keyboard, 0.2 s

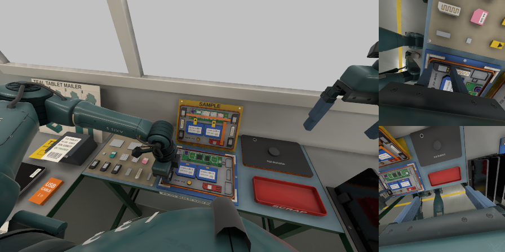R 324 208 214, 0 100 0, 98 0 -21, 110. L -77 482 253, -1 100 0, 21 1 98, 42. Base. Head 12 43. Camera 1266, 0 69 73, 100 0 0

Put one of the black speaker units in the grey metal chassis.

L> r1
